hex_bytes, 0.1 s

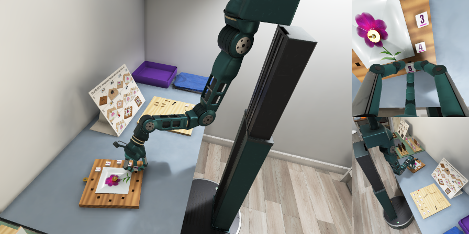R -119 799 646, 0 100 1, 71 -1 71, 21, tips 0 -22 152, 15 9 152, -15 8 152. Base. Camera 857, 5 60 80, 100 -9 0

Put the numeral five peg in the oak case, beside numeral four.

7F97FF801800800800F5A800800800800800800800800800800800800
